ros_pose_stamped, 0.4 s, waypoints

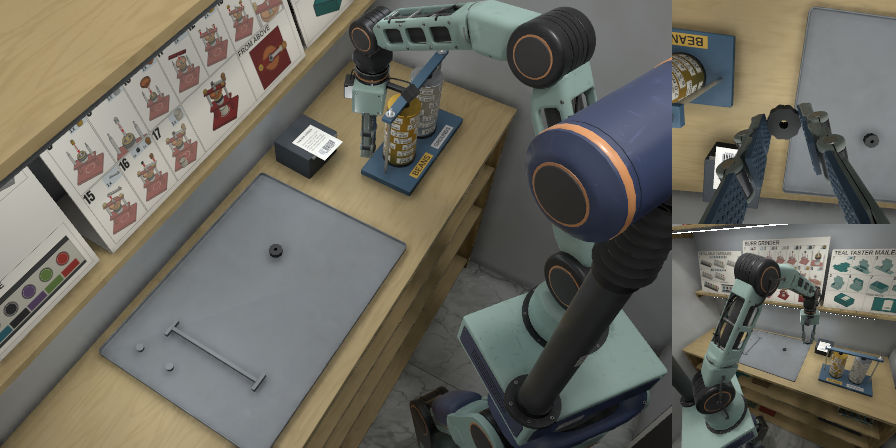R 531 158 251, -1 0 -100, -85 53 0, 31. Base. Camera -323 571 1252, 55 -22 -81, -37 -93 0
pose: {position: {x: 0.5313, y: 0.1583, z: 0.2507}, orientation: {x: 0.486, y: -0.874, z: 0.000, w: 0.003}}
gripper: {position: 0.0307}
base: {forward: 0.0000, left: 0.0000, turn_left: 0.000}

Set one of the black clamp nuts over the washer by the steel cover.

pose: {position: {x: 0.6325, y: 0.0458, z: 0.2960}, orientation: {x: 0.431, y: -0.902, z: 0.000, w: 0.001}}
gripper: {position: 0.0251}
base: {forward: -0.0001, left: -0.0001, turn_left: 0.000}
